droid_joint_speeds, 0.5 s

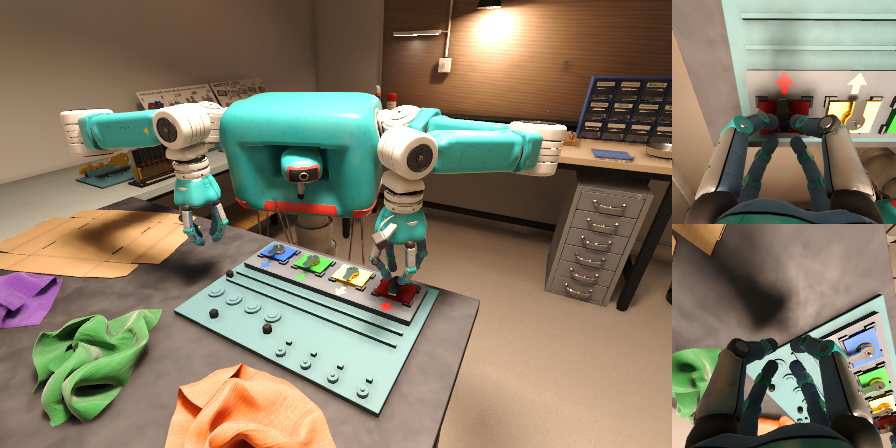R joints 95 40 -67 101 97 -97 -6, 436 -79 897, 0 -1 -100, 6 100 -1, 23, tips 0 -19 123, 19 0 123, 0 18 123, -19 0 124. L joints 74 72 -55 111 -86 96 -6, 447 299 869, 1 0 -100, 47 -88 1, 23, tips 0 18 123, 18 0 123, 0 -19 123, -19 0 123. Torso joints 305. Base. Camera 954 319 1221, -86 -22 -46, -23 97 -3

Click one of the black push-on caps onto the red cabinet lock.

[-0.07, -0.27, -0.14, -0.21, -0.19, 0.14, 0.43, 0.81, 0.000, 0.000, 0.000, 0.000, 0.000, 0.000, 0.000, 0.000, 0.000, 0.000, 0.000, 0.000, 0.01, 0.00, 0.01, 0.00, 0.01, 0.02, 0.00, 0.97, 0.000, -0.009, 0.000, -0.008, 0.000, 0.000, 0.000, 0.008, 0.001, 0.007, 0.000, -0.001, 0.000, 0.000, 0.000, 0.000]
